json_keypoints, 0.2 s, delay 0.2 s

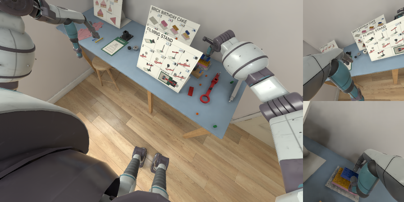R 931 -197 73, 2 8 -100, 95 -31 0, 8, tips 24 37 134, 27 76 136, 9 56 78. L 494 450 346, 0 0 -100, -100 0 0, 119, tips 21 14 152, 30 -130 154, 6 -130 154. Base. Camera 163 20 678, 39 13 -91, 31 -95 0
{"right": {"points": [928.6, -207.1, 192.7, 918.0, -192.5, 73.3, 944.8, -201.4, 73.1], "thumb": [24.3, 37.3, 133.7], "index": [27.0, 75.6, 135.6], "middle": [8.7, 56.1, 78.5]}, "left": {"points": [494.1, 449.8, 466.0, 424.4, 449.8, 346.1, 563.4, 449.9, 345.8], "thumb": [21.4, 13.5, 151.9], "index": [29.9, -129.6, 153.6], "middle": [5.8, -130.1, 154.5]}, "base": [0.0, 0.0, 0.000]}

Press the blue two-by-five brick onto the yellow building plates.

{"right": {"points": [927.7, -206.1, 182.7, 921.7, -193.5, 63.1, 940.7, -199.8, 63.1], "thumb": [25.1, 46.7, 129.2], "index": [27.7, 66.7, 132.1], "middle": [8.7, 56.1, 78.4]}, "left": {"points": [493.6, 449.0, 466.6, 423.8, 448.8, 346.7, 562.8, 448.9, 346.4]}, "base": [0.0, 0.1, 0.000]}
